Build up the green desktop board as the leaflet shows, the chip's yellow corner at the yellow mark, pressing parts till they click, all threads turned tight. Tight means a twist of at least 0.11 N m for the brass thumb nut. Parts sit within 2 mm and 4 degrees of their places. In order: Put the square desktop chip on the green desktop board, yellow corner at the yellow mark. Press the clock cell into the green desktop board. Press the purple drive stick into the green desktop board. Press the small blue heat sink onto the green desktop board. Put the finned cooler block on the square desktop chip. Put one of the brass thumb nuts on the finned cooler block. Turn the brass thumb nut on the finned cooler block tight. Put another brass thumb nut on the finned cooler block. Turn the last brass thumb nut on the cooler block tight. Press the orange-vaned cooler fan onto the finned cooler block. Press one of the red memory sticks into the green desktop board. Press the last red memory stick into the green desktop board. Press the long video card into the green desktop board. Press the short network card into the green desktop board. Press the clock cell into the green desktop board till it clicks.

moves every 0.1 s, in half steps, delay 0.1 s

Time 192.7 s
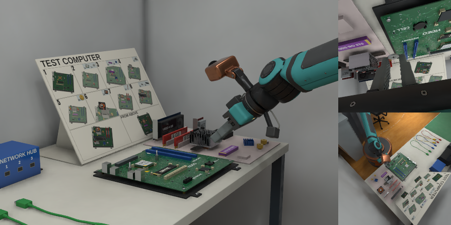C512 R531582535440570539445500416018

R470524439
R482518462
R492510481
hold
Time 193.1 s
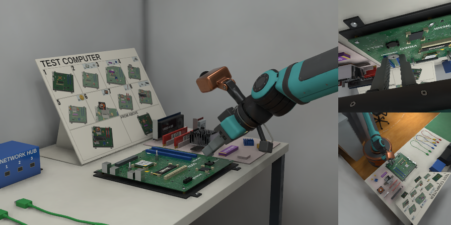C512 R525587525440570539445500416018

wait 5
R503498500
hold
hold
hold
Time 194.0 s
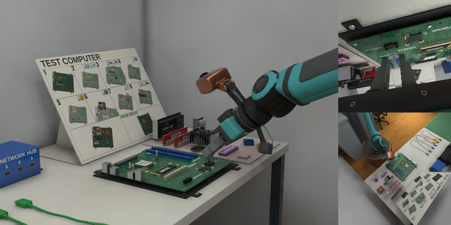C512 R525587525440570539445500416018

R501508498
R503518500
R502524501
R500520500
